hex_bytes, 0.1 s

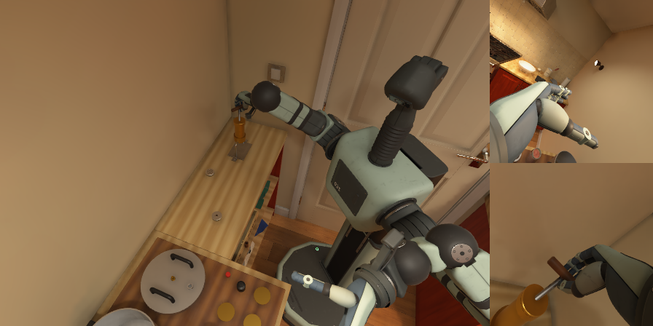R -28 799 1044, -34 88 32, -55 -46 70, 17, tips 10 21 104, 18 51 105, 3 50 105, -11 49 103. L 76 447 110, -99 -1 11, 11 -5 99, 81, tips 13 10 103, 18 -89 104, 3 -89 105, -11 -90 102. Base. Camera 1078, 0 75 66, 100 0 0

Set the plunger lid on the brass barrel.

8157FD7E28008008008F18077E280080082D8008008347FF800833804800800800800800800000800800800800800800800800800800800800800800800
